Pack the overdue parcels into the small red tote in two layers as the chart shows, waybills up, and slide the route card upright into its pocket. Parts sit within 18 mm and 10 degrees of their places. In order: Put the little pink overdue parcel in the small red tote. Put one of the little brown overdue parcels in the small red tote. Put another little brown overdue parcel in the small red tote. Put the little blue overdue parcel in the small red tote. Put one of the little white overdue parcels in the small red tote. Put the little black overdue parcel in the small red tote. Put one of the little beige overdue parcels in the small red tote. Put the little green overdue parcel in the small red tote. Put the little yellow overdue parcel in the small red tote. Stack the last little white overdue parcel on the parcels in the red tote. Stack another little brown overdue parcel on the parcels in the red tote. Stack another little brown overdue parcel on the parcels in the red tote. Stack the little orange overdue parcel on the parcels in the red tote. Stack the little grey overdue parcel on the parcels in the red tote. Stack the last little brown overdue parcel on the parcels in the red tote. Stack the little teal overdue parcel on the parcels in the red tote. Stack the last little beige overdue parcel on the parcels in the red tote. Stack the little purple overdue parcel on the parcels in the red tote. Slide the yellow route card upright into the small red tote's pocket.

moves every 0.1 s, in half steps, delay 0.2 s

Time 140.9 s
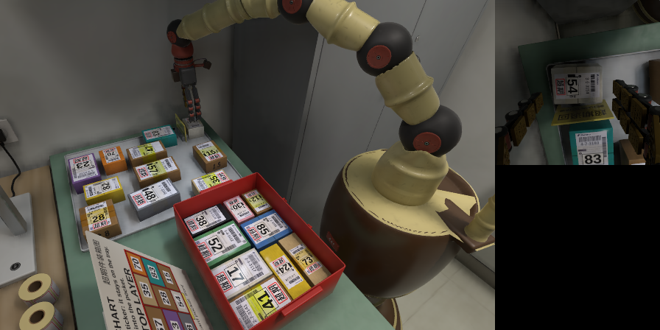C541 R452644495505600502542500409094e533536443

R506548500
R504546502500500500483
R506538500
R504526500
R504514498
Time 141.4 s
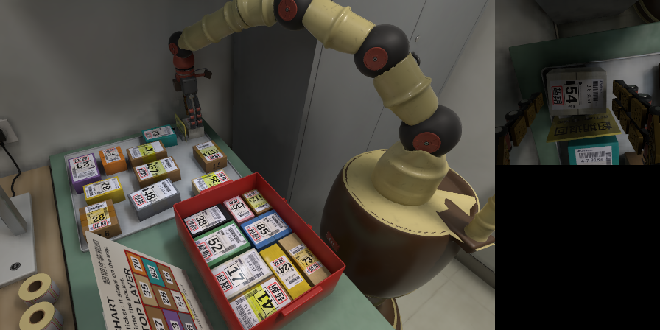C541 R452654496506600502542499409094e531540444

hold
hold
hold
hold
hold
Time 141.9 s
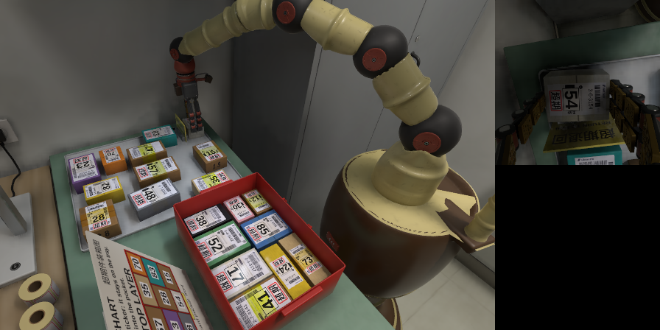C541 R453657496505600502542500409084e530542445

R502470500
R502442498
R502406498
R506388496
R506374494
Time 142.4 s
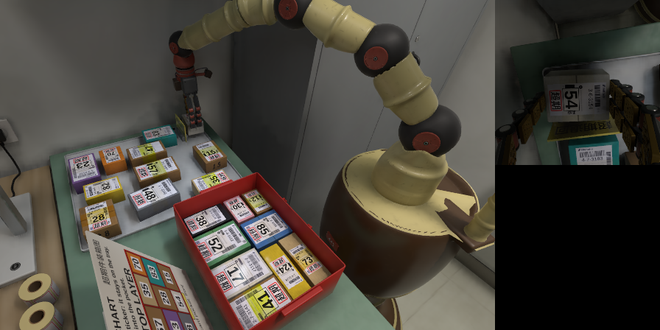C541 R453651496505600502542500409083e531539444

R511380485500500500500
R526406457
R543434426500498500500
R556466403
R559484397500496498500
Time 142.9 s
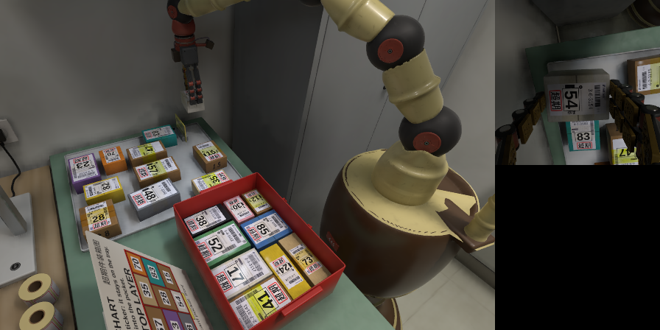C541 R456625490504600502542500409083e539525439

R561498397
R559500397498496498500
R559500395
R561498395
R561498393498498498500
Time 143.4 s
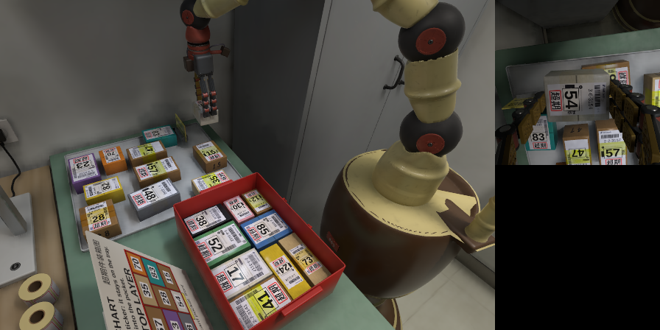C541 R470622464504600503545501411083e552508423

R561498395498496498500
R561500395498496500500
R561500395
R561498395498498500500
R559498395498496498500
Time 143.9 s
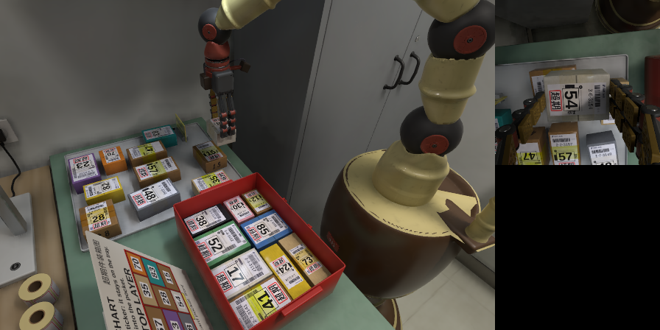C541 R486623438504600504547501412083e566498410

R559500395
R559500395498496498500
R561500395
R561498393
R561498393496498498500
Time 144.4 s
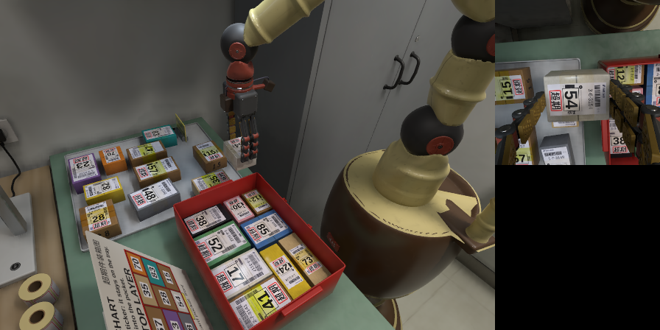C541 R501624411504600504549501413083e580493399

R559500395496496498500
R559500397
R559500397498498500500
R554498405498498500500
R548500418496496498500
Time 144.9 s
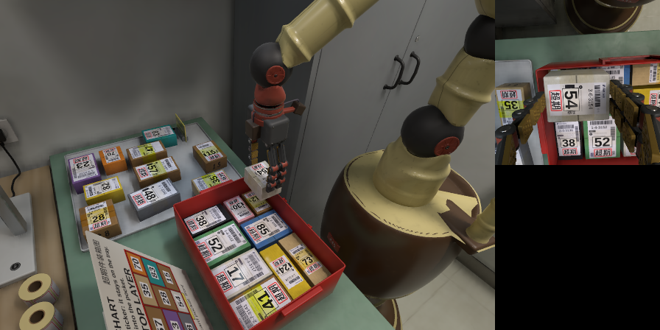C541 R516624385504600504551501414083e593490393

R535498438
R522498457
R511496477
hold
hold
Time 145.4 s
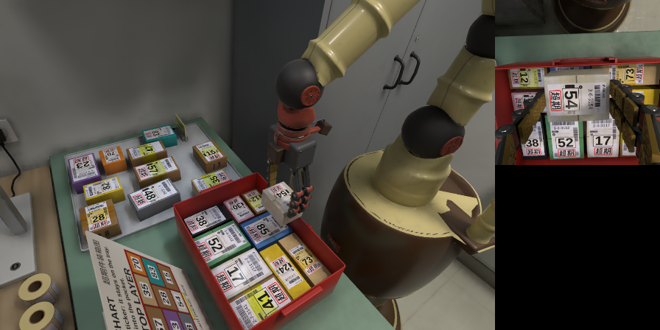C541 R525625367505600503553501415083e599489391

hold
hold
hold
R498498506
hold
hold
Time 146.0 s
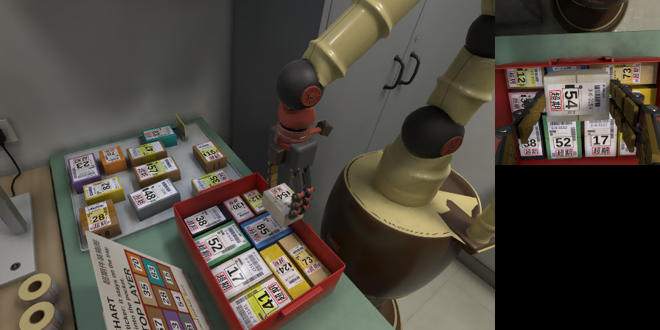C541 R525625367505600503553500415083e599489390

hold
hold
R500508500
R500522500e476502491
R500542500e463506488
R500556502e457512484
